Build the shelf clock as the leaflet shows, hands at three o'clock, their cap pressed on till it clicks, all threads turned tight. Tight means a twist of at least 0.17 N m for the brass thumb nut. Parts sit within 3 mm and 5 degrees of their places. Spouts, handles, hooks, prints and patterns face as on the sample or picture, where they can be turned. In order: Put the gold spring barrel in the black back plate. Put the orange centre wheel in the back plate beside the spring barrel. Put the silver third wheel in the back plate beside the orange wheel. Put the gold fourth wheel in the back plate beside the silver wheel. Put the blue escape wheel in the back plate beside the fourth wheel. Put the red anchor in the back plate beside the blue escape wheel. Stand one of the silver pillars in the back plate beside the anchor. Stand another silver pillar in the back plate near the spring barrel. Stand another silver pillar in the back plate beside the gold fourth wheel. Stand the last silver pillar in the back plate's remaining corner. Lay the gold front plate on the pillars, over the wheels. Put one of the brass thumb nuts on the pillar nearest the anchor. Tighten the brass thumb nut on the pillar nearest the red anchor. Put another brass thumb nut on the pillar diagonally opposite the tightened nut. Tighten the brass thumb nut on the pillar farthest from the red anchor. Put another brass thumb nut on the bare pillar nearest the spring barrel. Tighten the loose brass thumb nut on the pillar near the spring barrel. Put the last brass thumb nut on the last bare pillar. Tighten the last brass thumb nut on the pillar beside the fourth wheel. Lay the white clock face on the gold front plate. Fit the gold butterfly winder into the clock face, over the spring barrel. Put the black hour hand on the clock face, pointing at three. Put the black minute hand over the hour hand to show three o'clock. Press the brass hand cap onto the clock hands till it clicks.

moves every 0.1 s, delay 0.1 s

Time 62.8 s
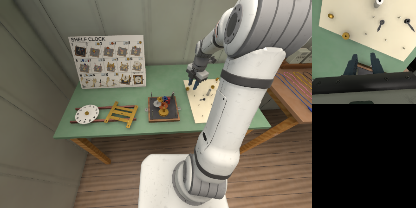C553 R558633381500600499555499416031e546522305

R552507509500490500500
R548507509500490500500
R542508508500491499500
R528511505500494499500
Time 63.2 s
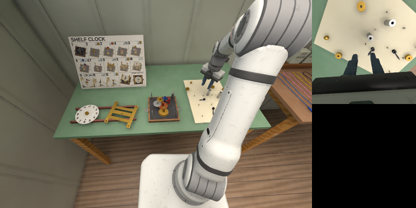C553 R579636385499600499567500426031e555527311

R514514502
R504510500
hold
hold
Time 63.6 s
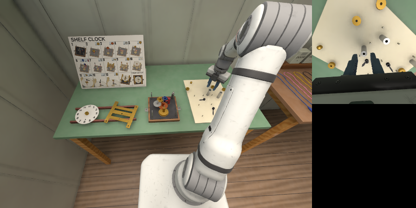C553 R587641386500600498571499429031e559530315

hold
R500509500501500500500
R500516500
R500519500
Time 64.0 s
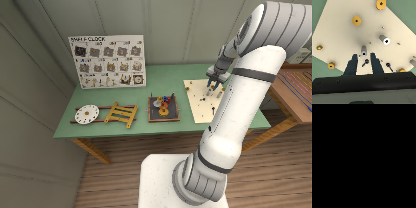C553 R587642386500600499571500429031e559530315

R500517500
R500510500
hold
R500500500
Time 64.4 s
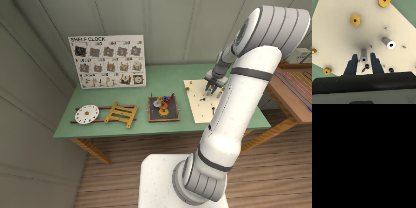C553 R587649386500600499571500429031e560532318

R500500500500499500469
hold
hold
hold
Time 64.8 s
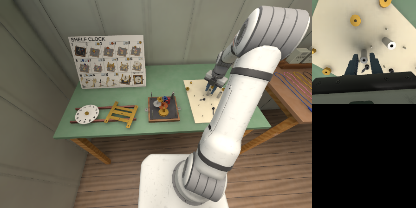C553 R587649386500600499571500430023e560532318

hold
hold
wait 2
R499489499
R497478498
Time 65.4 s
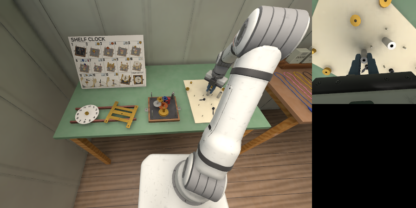C553 R587649386500600499571500430015e560532318

R488471491
R477472483
R467478475
R461484470
